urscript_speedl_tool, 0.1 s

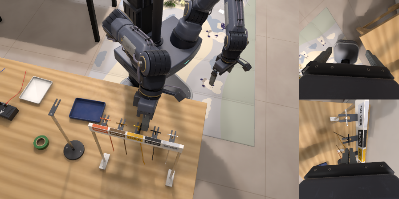R 6 740 354, -10 91 -41, -21 -42 -88, 2. L 349 939 705, 0 100 0, -77 0 -64, 110. Camera 1871, 2 85 52, 100 -3 0

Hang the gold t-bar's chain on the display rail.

speedl(in_tool([0.000, 0.000, 0.000, 0.00, 0.00, 0.00]), a=5) # right
rq_move(222) # right
speedl(in_tool([0.000, 0.000, 0.000, 0.00, 0.00, 0.00]), a=5) # left
rq_move(0) # left
